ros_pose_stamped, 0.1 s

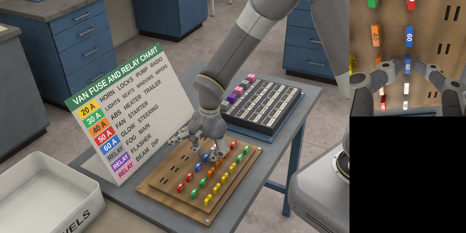R 468 168 28, 10 3 -99, 94 33 10, 17, tips 0 -21 176, 30 125 157, 0 19 178, -30 125 157. Camera -207 689 799, 69 -43 -58, -58 -81 -9
pose: {position: {x: 0.4681, y: 0.1678, z: 0.0277}, orientation: {x: 0.577, y: 0.815, z: 0.042, w: 0.029}}
gripper: {position: 0.0172}
thumb: {thumb_x: 0.0000, thumb_y: -0.0213, thumb_z: 0.1759}
index: {index_x: 0.0303, index_y: 0.1247, index_z: 0.1571}
middle: {middle_x: 0.0000, middle_y: 0.0192, middle_z: 0.1778}
ring: {ring_x: -0.0303, ring_y: 0.1247, ring_z: 0.1571}

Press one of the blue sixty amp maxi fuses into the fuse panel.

pose: {position: {x: 0.4681, y: 0.1677, z: 0.0273}, orientation: {x: 0.577, y: 0.815, z: 0.043, w: 0.029}}
gripper: {position: 0.0176}
thumb: {thumb_x: 0.0000, thumb_y: -0.0217, thumb_z: 0.1760}
index: {index_x: 0.0303, index_y: 0.1249, index_z: 0.1570}
middle: {middle_x: 0.0000, middle_y: 0.0201, middle_z: 0.1787}
ring: {ring_x: -0.0303, ring_y: 0.1249, ring_z: 0.1568}
